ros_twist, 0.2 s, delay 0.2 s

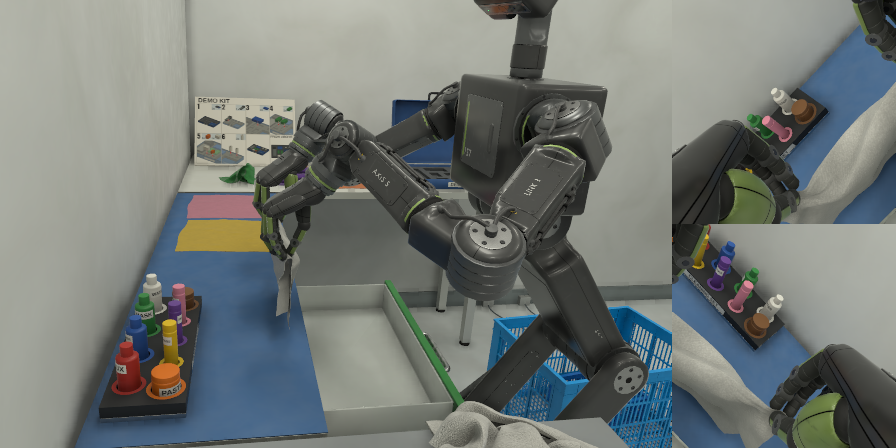R 498 -57 967, -1 0 -100, 97 24 -1, 0, tips 16 43 122, 21 56 125, 4 57 124, -13 53 122, -27 56 109. L 495 129 967, 1 0 -100, -97 24 -1, 0, tips 16 -40 123, 21 -53 125, 4 -52 125, -13 -48 122, -28 -50 109. Base. Camera 577 1028 1321, -17 -93 -32, -98 17 5

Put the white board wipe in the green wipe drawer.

right_twist: {linear: {x: -0.085, y: 0.000, z: -0.044}, angular: {x: 0.00, y: 0.00, z: 0.00}}
right_gripper: {position: 0.000}
right_thumb: {thumb_x: 0.000, thumb_y: 0.000, thumb_z: 0.000}
right_index: {index_x: 0.000, index_y: 0.000, index_z: 0.000}
right_middle: {middle_x: 0.000, middle_y: 0.000, middle_z: 0.000}
right_ring: {ring_x: 0.000, ring_y: 0.000, ring_z: 0.000}
right_little: {little_x: 0.000, little_y: 0.000, little_z: 0.000}
left_twist: {linear: {x: -0.078, y: -0.001, z: -0.049}, angular: {x: 0.00, y: 0.00, z: 0.00}}
left_gripper: {position: 0.000}
left_thumb: {thumb_x: 0.000, thumb_y: 0.000, thumb_z: 0.000}
left_index: {index_x: 0.000, index_y: 0.000, index_z: 0.000}
left_middle: {middle_x: 0.000, middle_y: 0.000, middle_z: 0.000}
left_ring: {ring_x: 0.000, ring_y: 0.000, ring_z: 0.000}
left_little: {little_x: 0.000, little_y: 0.000, little_z: 0.000}
cmd_vel: {linear: {x: 0.000, y: 0.000}, angular: {z: 0.00}}
